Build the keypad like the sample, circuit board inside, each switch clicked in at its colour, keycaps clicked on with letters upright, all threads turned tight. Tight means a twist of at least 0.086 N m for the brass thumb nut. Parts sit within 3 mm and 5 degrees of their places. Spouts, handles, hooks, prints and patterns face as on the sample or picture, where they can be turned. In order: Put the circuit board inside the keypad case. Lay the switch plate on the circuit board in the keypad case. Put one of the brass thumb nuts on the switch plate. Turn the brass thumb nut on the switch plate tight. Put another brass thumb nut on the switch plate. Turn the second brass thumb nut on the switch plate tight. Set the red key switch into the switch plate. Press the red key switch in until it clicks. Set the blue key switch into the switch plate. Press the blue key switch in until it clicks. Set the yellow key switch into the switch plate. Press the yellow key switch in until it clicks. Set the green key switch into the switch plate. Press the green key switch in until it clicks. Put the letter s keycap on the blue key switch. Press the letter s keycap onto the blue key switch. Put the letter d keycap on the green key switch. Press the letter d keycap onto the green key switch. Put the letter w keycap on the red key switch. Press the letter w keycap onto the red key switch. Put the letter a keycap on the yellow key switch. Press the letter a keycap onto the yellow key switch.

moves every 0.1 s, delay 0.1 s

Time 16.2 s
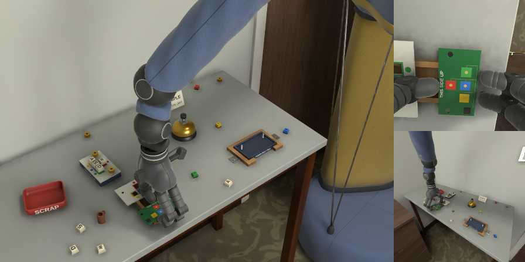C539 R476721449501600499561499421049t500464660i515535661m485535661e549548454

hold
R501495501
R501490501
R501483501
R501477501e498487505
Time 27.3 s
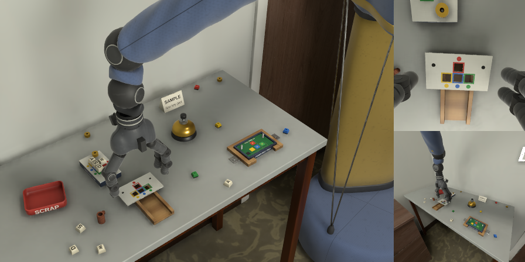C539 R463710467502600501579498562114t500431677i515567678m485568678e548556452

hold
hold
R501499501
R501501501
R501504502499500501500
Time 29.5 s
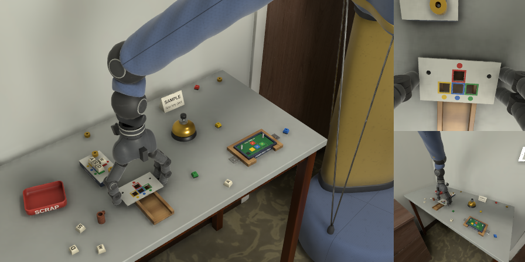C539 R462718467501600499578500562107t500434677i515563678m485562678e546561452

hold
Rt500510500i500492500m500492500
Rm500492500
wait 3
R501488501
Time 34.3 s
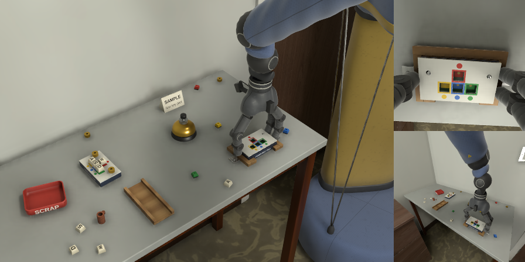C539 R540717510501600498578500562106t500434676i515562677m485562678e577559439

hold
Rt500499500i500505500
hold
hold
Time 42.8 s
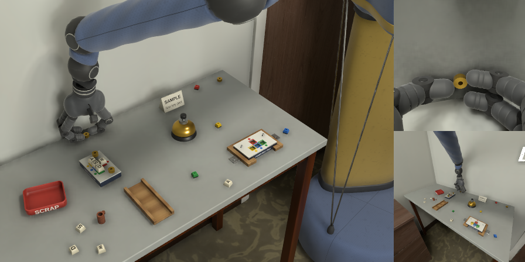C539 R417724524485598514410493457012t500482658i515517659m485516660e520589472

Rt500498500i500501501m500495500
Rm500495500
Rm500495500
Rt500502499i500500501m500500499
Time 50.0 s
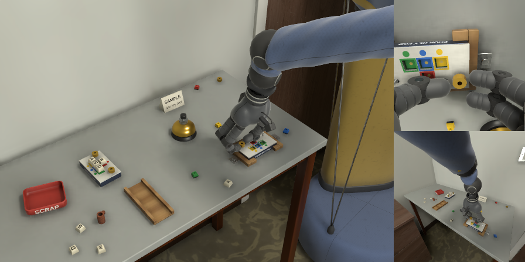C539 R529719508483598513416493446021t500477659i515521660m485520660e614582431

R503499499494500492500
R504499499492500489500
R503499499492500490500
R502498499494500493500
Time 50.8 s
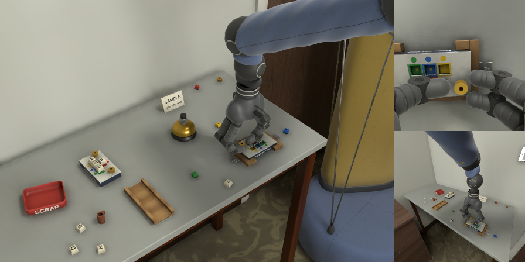C539 R531718506499600500415500447021t500477659i515521660m485520660e589575434

hold
hold
R501499502
R501499502
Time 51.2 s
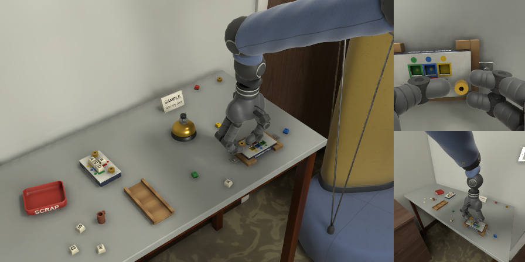C539 R531719506500600500415500447021t500477659i515521660m485520660e589575434

hold
hold
R501500501
hold
hold
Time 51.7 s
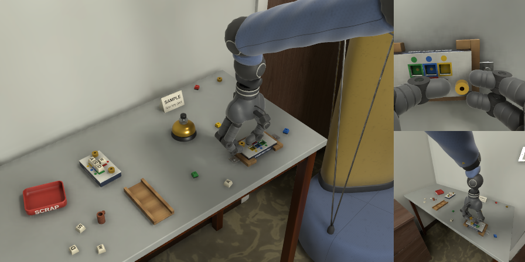C539 R531719506500600500415500447021t500477659i515521660m485520660e589575434

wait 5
Rt500506499i500495500m500495500
R501498501500501499500
R501498501500503500500t500505500i500495500m500495500
R501498501500507500500t500503500i500495500m500495500
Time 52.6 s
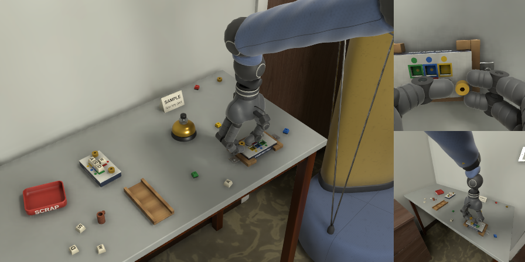C539 R531719506500600500415500448012t500482658i515517660m485516660e588575434

R501499500500523500500t500503500i500495500m500495500e493494502
R501499500500539500500t500503500i500495500m500495500
R501498500500547501500t500504500i500495500m500499500
R501498499500549501500t500500499i500500499m500499499e492489503
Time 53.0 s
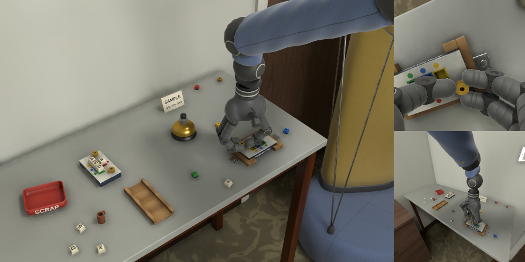C539 R531719506500600500401500486005t500485659i515512660m485512661e586572435

R501499499500549501500t500501498i500499499m500497498
R500499499500548500500t500503497i500498498m500495497
R500498500500548500500e489488504
R500498500500549501500t500504498i500497499
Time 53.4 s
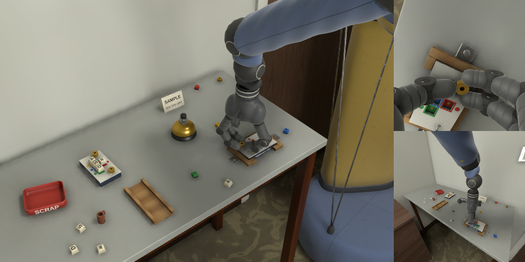C539 R531719505500600500417500555004t500485658i515512659m485511660e584567436

R500498500500549501500i500497499
R500498500500549501500e491490504
R499498500500549501500
R499498501500548500500t500504498i500496498
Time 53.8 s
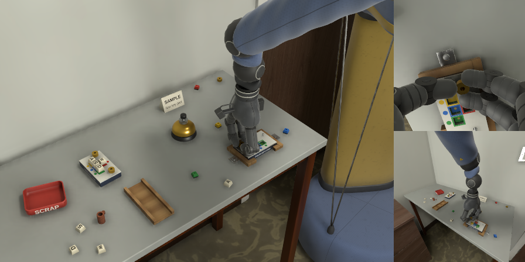C539 R530719505500600500475500597003t500486658i515511660m485510659e579562438

R499498501500548500500m500497499e486488506
R499498501500549501500
R500498501500549501500
R500498502500549501500e487490507
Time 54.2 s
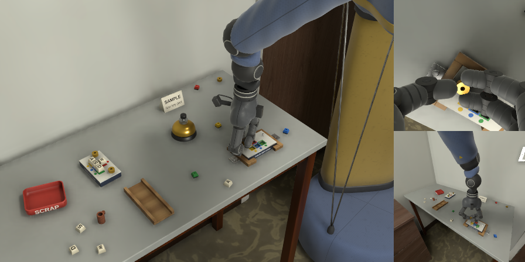C539 R529719505500600500546500589002t500486658i515511660m485510659e574556440

R500498502500549500500
R500498502500549500500
R500498502500548501500
R501497502500548501500e487489508
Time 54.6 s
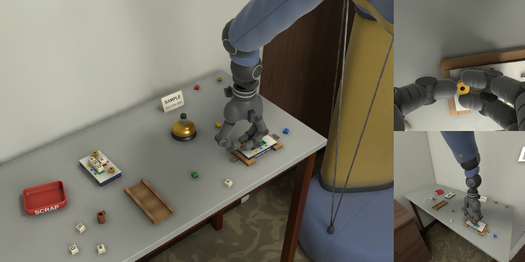C539 R529719505500600500593500536002t500486658i515511660m485510659e568551443

R501498502500549500500
R501498503500549500500
R501498503500549501500e487491508
R502498502500549501500
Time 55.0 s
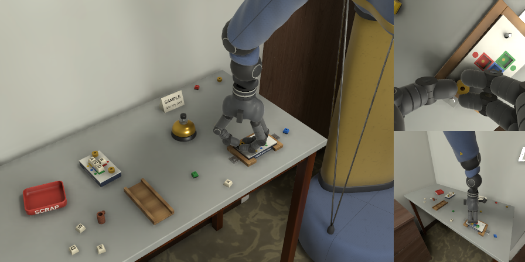C539 R529719506500600500594500465002t500486658i515511660m485510660e563547447

R502498502500549500500
R502498502500548500500e486491510
R502497502500548500500
R502497501500549500500
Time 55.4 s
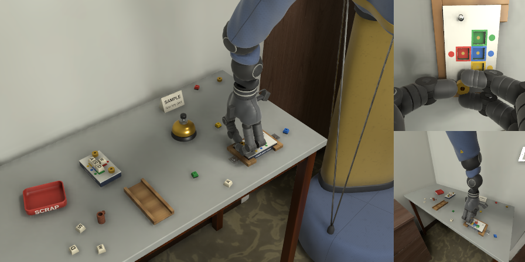C539 R530719506500600500547500412002t500486658i515511660m485510659e557542451

R502498501500549501500e488492509
R503498501500549501500
R503498500500547500500
R502498501500541500500
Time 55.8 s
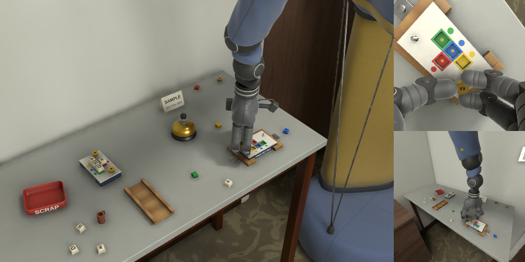C539 R530719507500600500476500403002t500486658i515511660m485510660e552538455

R501498500500531500500e490495508
R501498501500516500500
R501498501500505500500
Rt500503499m500498500
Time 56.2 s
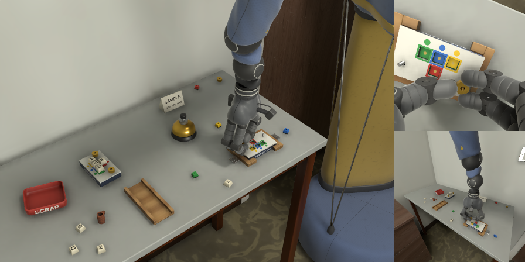C539 R530719506500600500442500418002t500486658i515511660m485510660e548535458

Rm500499500
Rt500502499i500498499
Rt500501500i500499500m500500499
R501498501500498500500t500499500i500501500m500501500
R501498501500497500500t500497499i500502499m500502499
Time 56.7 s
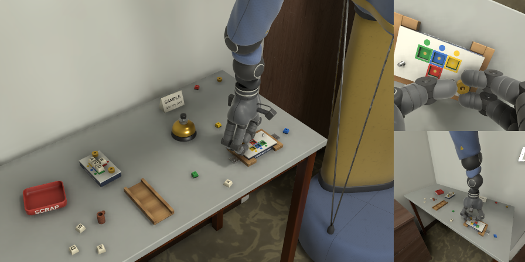C539 R530719506500600500442500419003t500486659i515511660m485510660e548535458

R500498501500491500500t500496499i500504499m500503499
R500498501500473500500t500496499m500504499
R500498501500458500500t500498500i500503500m500504500
R500499501500452500500e510511490
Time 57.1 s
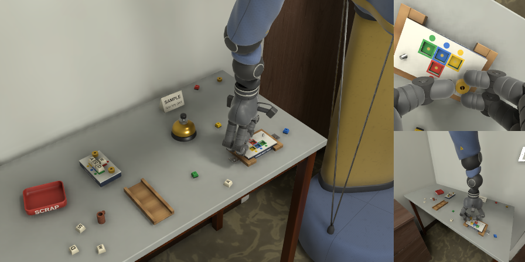C539 R530719506500600500459500409010t500482658i515515659m485513659e550536457

R499499501499451500500m500503500
R499499502499450500500i500501500m500502500
R499499501500450499500t500500501
R500498500500451500500m500501501
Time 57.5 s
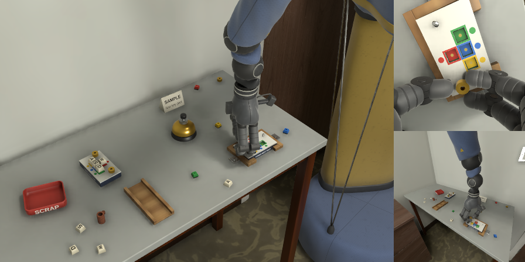C539 R530719506500600500530500405013t500481658i515516660m485517659e555540452

R500498500500451500500e511511491
R500498500500451500500
R500499500500451500500
R500499500500451500500e511513492
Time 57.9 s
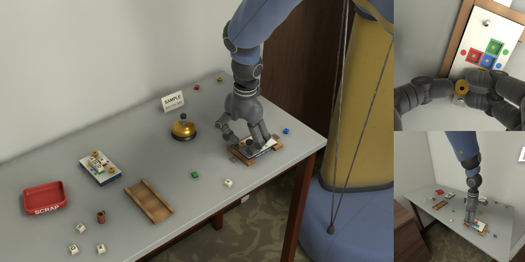C539 R529719506500600500586500450014t500481659i515517660m485518660e561545448

R500499500500450500500
R501499500500450499500
R501498499500451499500
R501498499500451500500e512514493
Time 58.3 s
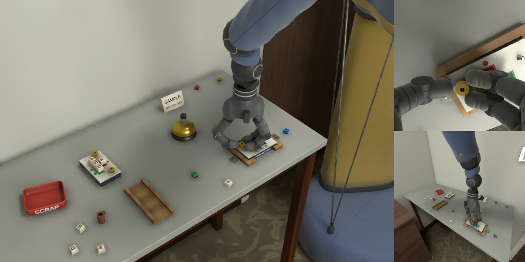C539 R529719506500600500598500521014t500481659i515517660m485518660e567550444

R502499500499451500500
R502499500499451500500e509513494
R502499501500451500500
R502499500500451500500
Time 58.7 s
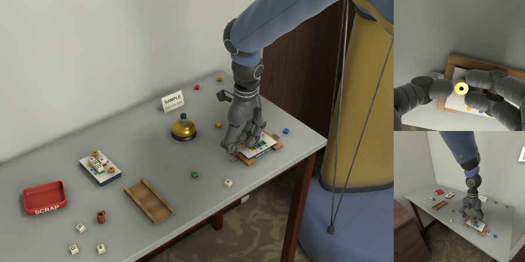C539 R529719505500600500558500581014t500481659i515517660m485518660e573555441

R502499500500451499500e510512494
R502498501500450499500
R502498502500450500500
R502499502499451500500e509514495
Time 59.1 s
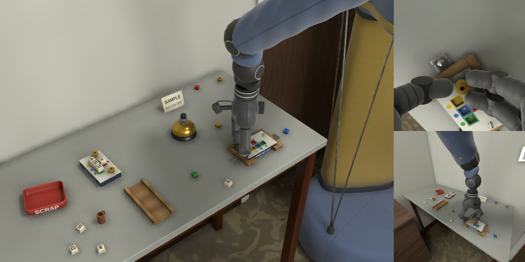C539 R530719505500600500488500599014t500481659i515517660m485518660e578560438

R503499502499451499500
R502499502500451499500
R501499502500451500500e509513496
R501498502500451500500
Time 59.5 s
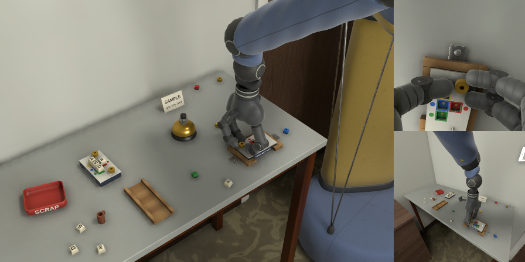C539 R531719505500600500425500566014t500481659i515517660m485518660e583566436

R501498503500452500500
R502499503500453499500e505514498
R501499502499453499500
R500499502499455500500
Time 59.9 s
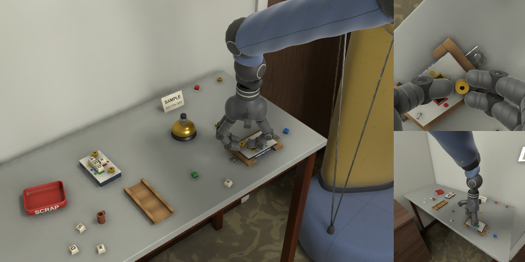C539 R531719506500600501400500500014t500481659i515517660m485518660e587571435

R500499503500460500500e504512498
R501499502500469500500
R501499501500483500500
hold
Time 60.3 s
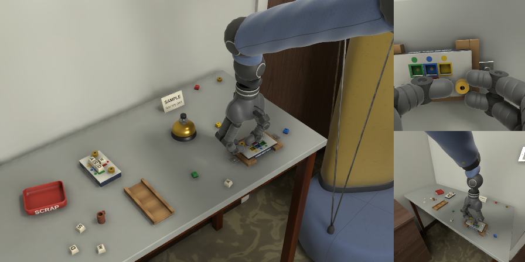C539 R531719506500600500417500445014t500481659i515517660m485518660e589575434

hold
R500498501
hold
Rt500502500i500499501m500498500
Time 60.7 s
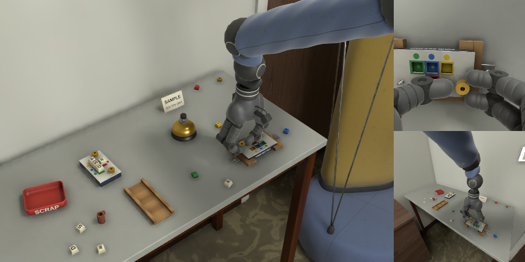C539 R531719506500600500419500441014t500481659i515517660m485518660e589576434

Rt500505500i500496501m500495500
R501498501500501500500t500505500m500495500
R501498501500502500500t500505500i500495500m500495500
R501499501500504500500t500499500i500499500m500495500
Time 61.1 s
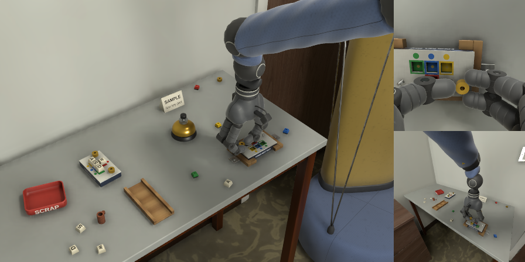C539 R531719506500600500419500441007t500485659i515515661m485514660e589575434

R501499500500517500500i500500499m500495499
R501499500500535500500t500501499i500498499m500499499
R501499500500545501500t500504498i500497499m500499499e490489503
R501498500500547501500t500506497i500495498m500498498
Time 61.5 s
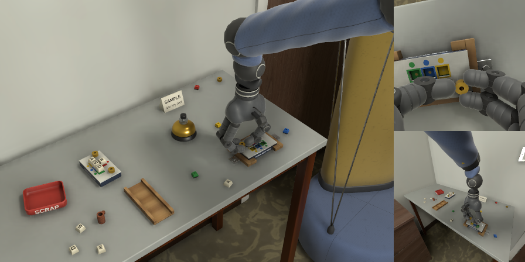C539 R531719506500600500406500465006t500484659i515514660m485511661e588574434

R501498500500547501500
R501498499500548500500t500505497m500497498
R500498499500549500500e488488504
R500498500500549501500i500496498
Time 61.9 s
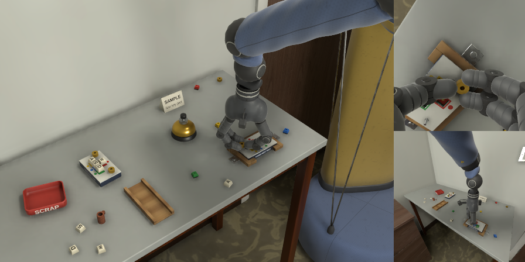C539 R531719505500600500406500534003t500486658i515512660m485511659e585569435

R499498500500550501500
R499498500500550501500e488488505
R499498500500549501500
R499498500500549500500
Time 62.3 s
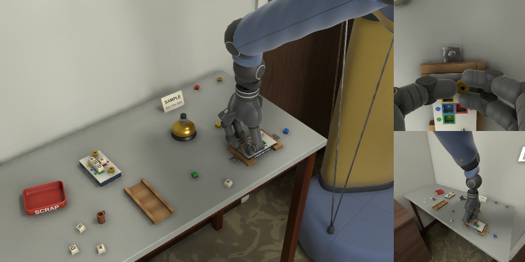C539 R530719505500600500454500589002t500486658i515512660m485510659e580563437

R499497501500549500500e486487506
R499497501500549501500
R500498502500550501500
R500498502500550501500e486489507
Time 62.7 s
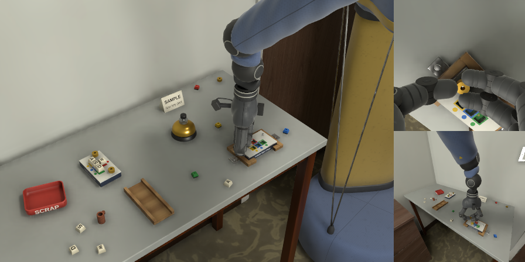C539 R530719505500600500525500597002t500486658i515512660m485510659e575557440

R500498502500549500500
R500498502500549500500
R500498502500549500500
R500498502500549501500e486489508
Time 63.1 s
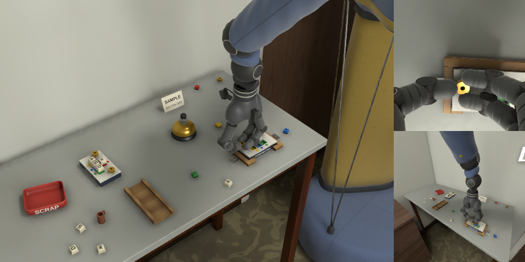C539 R529719505500600500584500555002t500486658i515512660m485510659e569552443

R501498502500550501500
R501497502500550501500
R501498503500549500500e485490509
R501498502500549500500
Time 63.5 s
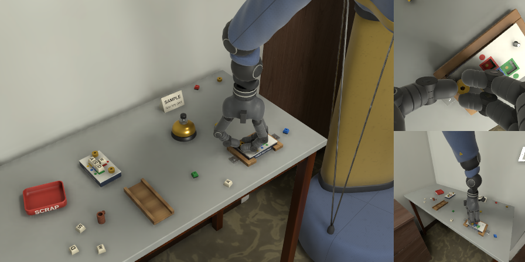C539 R529719506500600500599500484002t500486658i515512660m485510659e563547446

R501498502500549500500t500504498i500495497m500499500
R502498502500550501500e485490510
R502498502500549501500
R503498502500549500500
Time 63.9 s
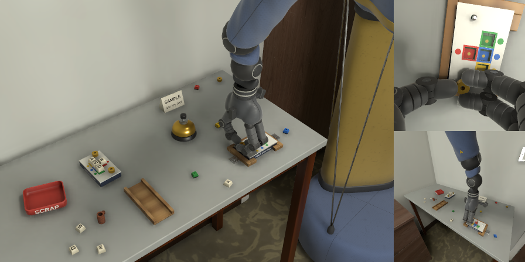C539 R529719506500600500562500422002t500486658i515512660m485510659e557542451

R503498501500550500500
R502497501500550501500e487491511
R502497501500549501500
R502498501500544500500
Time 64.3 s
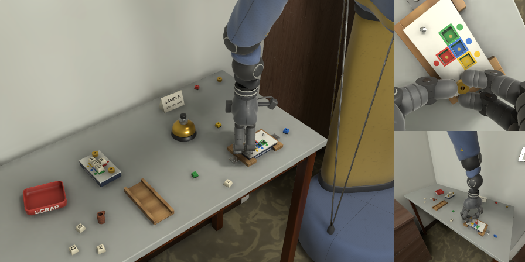C539 R530719506500600500493500400002t500486658i515512660m485510659e551538455

R502498500500537500500
R502498500500524500500
R501498501500510500500
hold
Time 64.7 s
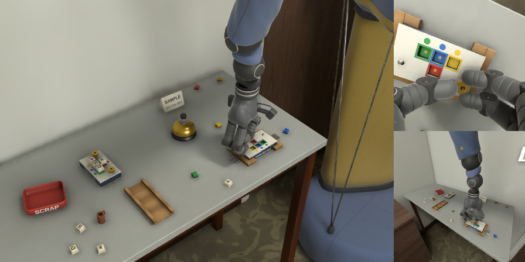C539 R531719506500600500443500418002t500486658i515512660m485510659e547535458

hold
Rt500503499i500497498
R501498501500499500500t500501500i500499500m500499500
R501498501500497500500t500499500i500501500m500501500
R500498501500493500500t500498500i500502500m500503500
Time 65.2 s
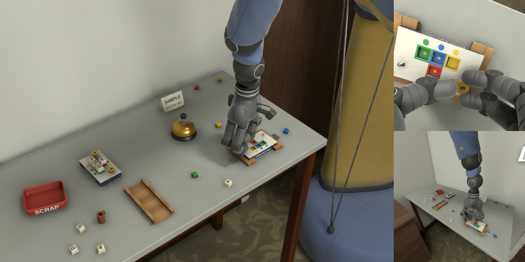C539 R530719506500600500442500418002t500486659i515512660m485510660e547535458

R500498501500477500500t500496500i500504500m500504500e502505497
R500498501500460500500t500496499i500504499m500505499
R500498501500452500500m500504500
R500498501500451500500
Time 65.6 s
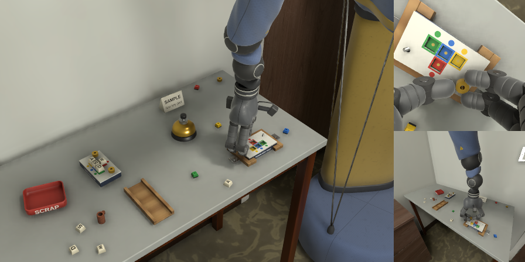C539 R530719506500600500472500404010t500482659i515516660m485514659e549536456

R499499501500451499500i500501500m500502500
R499499501500450499500m500502501e509513492
R499499501499450500500
R500499500499451500500t500500501
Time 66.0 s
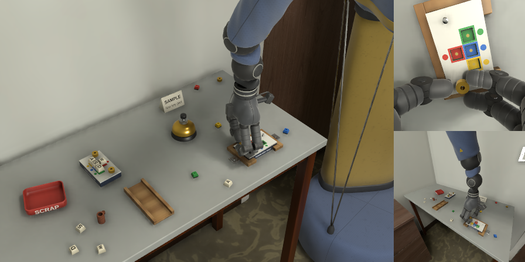C539 R530719506500600501544500410013t500481658i515517659m485516659e556541451

R500498500500451500500e512512491
R500498499500451500500
R500499499500451500500
R500499500500450500500e512514491
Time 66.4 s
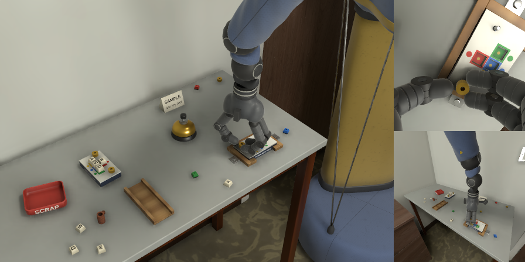C539 R529719506500600500593500463014t500481659i515517659m485517660e561545447

R501499500500450499500
R501499500500451499500
R501499499500451500500e513514492
R502498499499451500500
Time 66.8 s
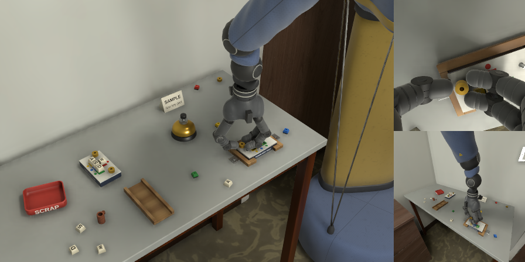C539 R529719505500600501594499535014t500481659i515517659m485517660e568551443

R502498500499451500500
R502499501500450500500
R502499501500450500500e511514494
R502499500500451499500
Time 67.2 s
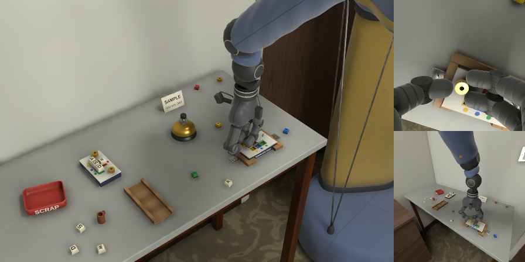C539 R530719505500600500545500589014t500481659i515517659m485517660e574556440

R502498501500451499500
R502499501500451500500e510513495
R502499502499451500500
R502498502499451499500
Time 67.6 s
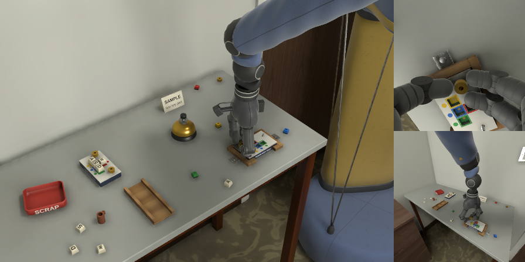C539 R530719505500600501474499596014t500481659i515517659m485517660e579561438

R502499503500450500500
R502499502500450500500e510514496
R502499502500451500500
R501498502500453499500
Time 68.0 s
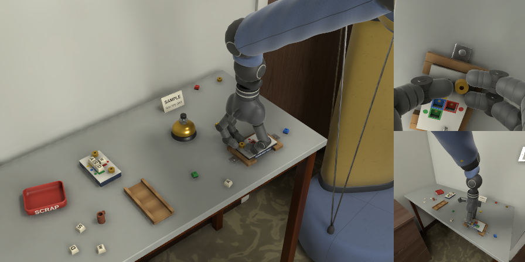C539 R531719505500600500415500553014t500481659i515517659m485517660e584567436

R501498502500453499500e506513498
R501499503500453500500
R501499503499454500500
R500498502500458500500
